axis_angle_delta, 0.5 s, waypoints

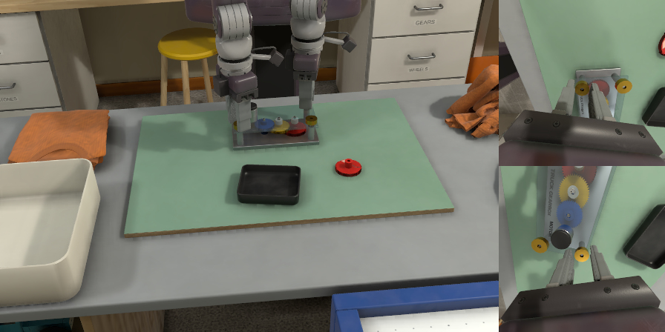R 437 -71 841, 0 0 -100, 86 51 0, 32. L 350 76 840, 0 0 -100, 99 -15 0, 28. Base. Camera 1485 22 1493, -80 -6 -59, -4 100 -5

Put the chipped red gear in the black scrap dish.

right position: -0.4 -0.9 2.8; rotation: -0.02 -0.04 1.00 8.1
left position: 1.4 0.7 2.7; rotation: -0.01 -0.02 1.00 14.4
base: 0.0 0.0 0.0
